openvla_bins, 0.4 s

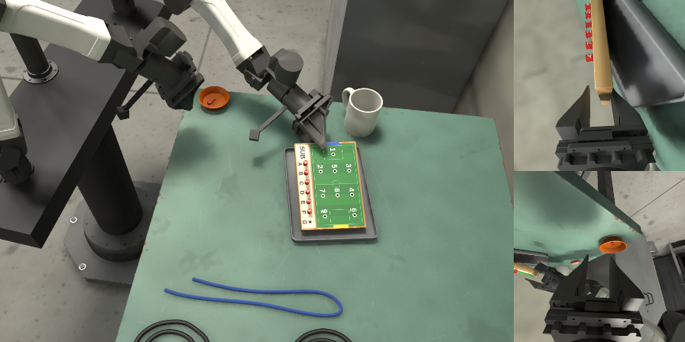R -171 -164 1124, 51 18 84, -45 -78 44, 37. L 143 -52 1071, 68 70 -23, -1 33 94, 35. Camera 1714, 1 -58 -81

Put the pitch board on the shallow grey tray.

95 166 78 110 118 150 155 127 135 137 156 127 127 197
